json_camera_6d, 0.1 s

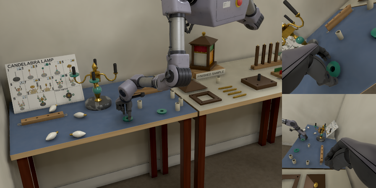R 291 -388 1995, 0 100 8, -100 -1 2, 0, tips 15 41 124, 21 52 125, 5 49 125, -12 41 60, -27 39 55. L -73 114 1757, 5 91 40, 29 37 -88, 67, tips 15 -6 124, 24 -87 126, 5 -88 126, -11 -40 66, -27 -37 59. Base. Camera 831, -5 -92 -40
{"right": {"position": [0.291, -0.388, 1.995], "rotation": [-0.016, 0.079, -0.997, -1.000, -0.005, 0.015], "gripper": 0.000, "thumb": [0.015, 0.041, 0.124], "index": [0.021, 0.052, 0.125], "middle": [0.005, 0.049, 0.125], "ring": [-0.012, 0.041, 0.060], "little": [-0.027, 0.039, 0.055]}, "left": {"position": [-0.073, 0.114, 1.757], "rotation": [0.957, -0.159, 0.242, 0.285, 0.372, -0.883], "gripper": 0.067, "thumb": [0.015, -0.006, 0.124], "index": [0.024, -0.087, 0.126], "middle": [0.005, -0.088, 0.126], "ring": [-0.011, -0.040, 0.066], "little": [-0.027, -0.037, 0.059]}, "base": [0.000, 0.000, 0.000]}

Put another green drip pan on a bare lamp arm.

{"right": {"position": [0.291, -0.388, 1.995], "rotation": [-0.015, 0.078, -0.997, -1.000, -0.005, 0.015], "gripper": 0.000, "thumb": [0.016, 0.045, 0.123], "index": [0.021, 0.049, 0.124], "middle": [0.005, 0.049, 0.124], "ring": [-0.011, 0.041, 0.060], "little": [-0.027, 0.039, 0.055]}, "left": {"position": [-0.073, 0.126, 1.761], "rotation": [0.957, -0.157, 0.244, 0.286, 0.372, -0.883], "gripper": 0.067, "thumb": [0.015, -0.007, 0.124], "index": [0.024, -0.087, 0.126], "middle": [0.005, -0.087, 0.126], "ring": [-0.012, -0.040, 0.066], "little": [-0.027, -0.037, 0.059]}, "base": [0.000, 0.000, 0.000]}
